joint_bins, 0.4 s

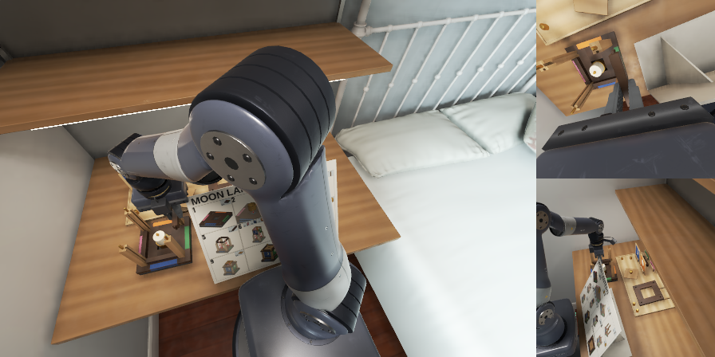R joints -45 26 93 1 61 46, 352 294 202, -1 1 -100, -3 -100 -1, 13. Torso joints 468. Base. Camera 12 134 735, 58 -17 -80, -28 -96 0

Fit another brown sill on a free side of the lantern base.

121 130 125 122 124 140 0 128 128 128 128
